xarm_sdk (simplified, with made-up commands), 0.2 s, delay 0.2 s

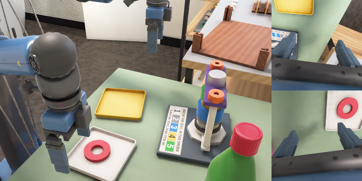R 440 -392 989, 0 0 -100, 0 100 0, 94. L 530 50 1045, 0 0 -100, 0 100 0, 94. Base. Camera 672 -736 1418, -21 79 -58, 97 25 -1
right.set_servo_cartesian([440.4, -392.1, 989.5, 179.9, -0.1, 180.0])
right.set_gripper_position(850)
left.set_servo_cartesian([530.3, 50.1, 1044.9, 179.9, -0.1, -180.0])
left.set_gripper_position(850)
base.move(0.0, 0.0, 0.0)

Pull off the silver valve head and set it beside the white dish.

right.set_servo_cartesian([439.7, -391.3, 989.8, 180.0, 0.0, 180.0])
left.set_servo_cartesian([529.6, 50.9, 1045.0, 180.0, 0.0, -180.0])
base.move(39.4, -21.8, -1.2)
